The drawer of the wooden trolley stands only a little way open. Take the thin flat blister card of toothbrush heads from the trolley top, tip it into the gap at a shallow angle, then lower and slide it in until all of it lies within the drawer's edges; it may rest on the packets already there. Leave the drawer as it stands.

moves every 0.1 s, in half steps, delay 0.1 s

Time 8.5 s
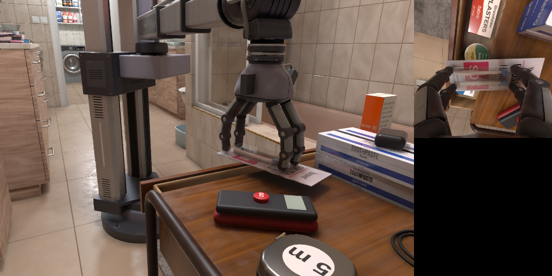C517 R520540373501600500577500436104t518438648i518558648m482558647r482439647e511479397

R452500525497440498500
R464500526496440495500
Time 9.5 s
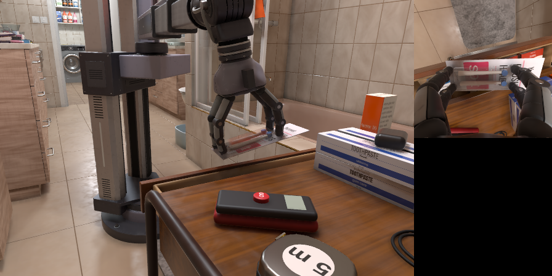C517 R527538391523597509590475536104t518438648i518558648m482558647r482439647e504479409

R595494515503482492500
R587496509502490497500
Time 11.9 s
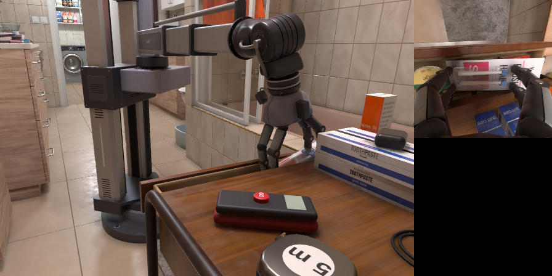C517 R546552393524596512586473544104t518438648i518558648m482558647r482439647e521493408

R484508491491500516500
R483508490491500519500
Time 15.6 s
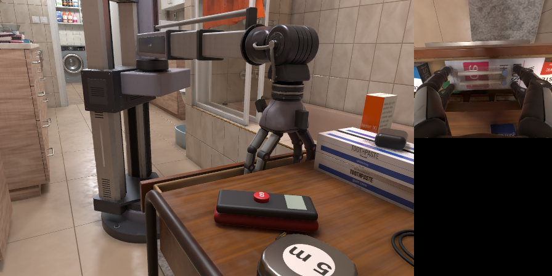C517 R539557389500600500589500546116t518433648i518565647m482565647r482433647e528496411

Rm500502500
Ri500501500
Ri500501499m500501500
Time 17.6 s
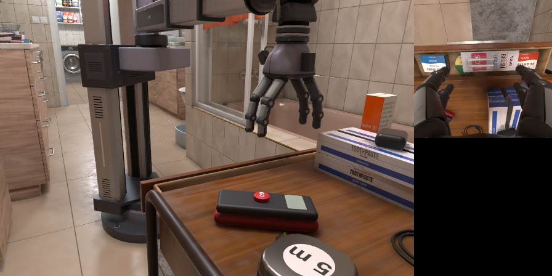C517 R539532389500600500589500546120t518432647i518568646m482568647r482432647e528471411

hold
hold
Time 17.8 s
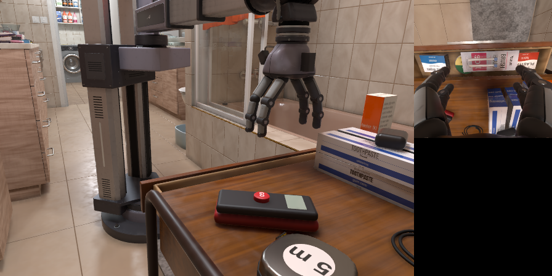C517 R539532389500600500589500546120t518432647i518568646m482568647r482432647e528471411

hold
hold
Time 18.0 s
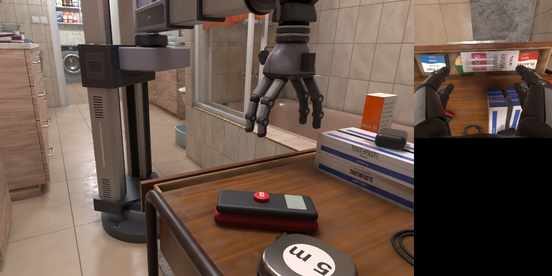C517 R539532389500600500589500546120t518432647i518568646m482568647r482432647e528471411

hold
hold
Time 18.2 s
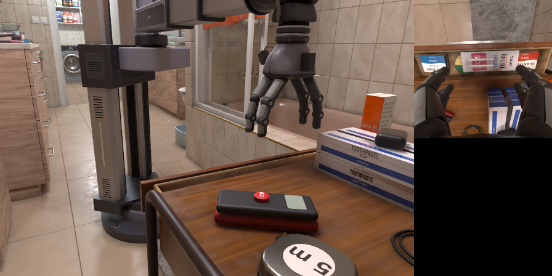C517 R539532389500600500589500546120t518432647i518568646m482568647r482432647e528471411

hold
hold
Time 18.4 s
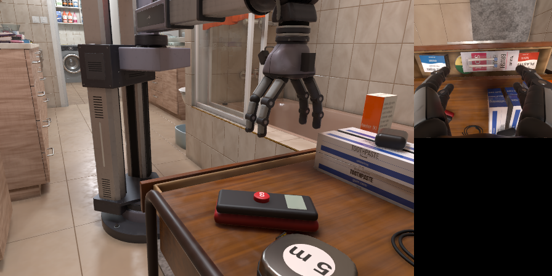C517 R539532389500600500589500546120t518432647i518568646m482568647r482432647e528471411

done
